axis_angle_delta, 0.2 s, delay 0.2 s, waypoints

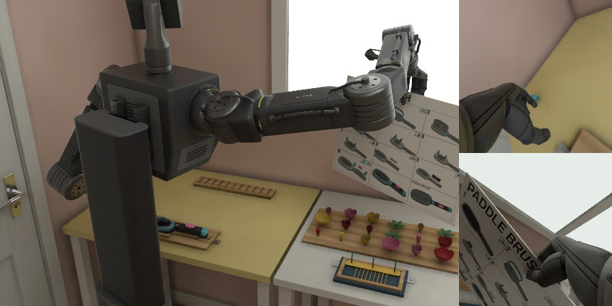R 559 -402 1327, 0 0 -100, 100 0 0, 0, tips 12 30 105, 16 42 105, 4 41 103, -11 38 102, -23 41 92. L 202 446 877, 0 -2 -100, 3 -100 2, 28, tips 13 -11 104, 13 -67 105, 5 -37 62, -8 -34 55, -17 -33 50. Base. Camera -708 -958 1758, 66 64 -40, 68 -73 -4

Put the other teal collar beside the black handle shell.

right position: 0.0 0.0 0.1; rotation: 0.43 0.90 -0.01 0.4; thumb: 0.0 1.5 -0.6; index: 0.0 -1.0 -0.4; middle: 0.0 -0.1 -0.1; ring: 0.1 -0.3 -0.1; little: 0.0 0.0 0.0
left position: -1.7 7.4 -0.2; rotation: 0.06 -0.01 1.00 20.1; gripper: 2.9; thumb: 0.0 0.1 0.0; middle: 0.0 0.0 0.0; ring: 0.0 -0.1 0.0; little: 0.0 0.0 0.0
base: 0.0 0.0 0.0
